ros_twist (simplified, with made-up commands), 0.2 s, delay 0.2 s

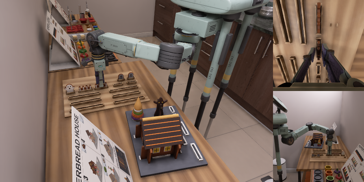R 664 -189 49, 0 0 -100, -36 -93 0, 21. Base. Camera 1081 579 618, -53 -61 -59, -77 64 3

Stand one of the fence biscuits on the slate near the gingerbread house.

twist: {linear: {x: 0.000, y: 0.000, z: 0.000}, angular: {x: 0.00, y: 0.00, z: 0.00}}
gripper: {position: 0.008}
cmd_vel: {linear: {x: 0.000, y: 0.000}, angular: {z: 0.00}}
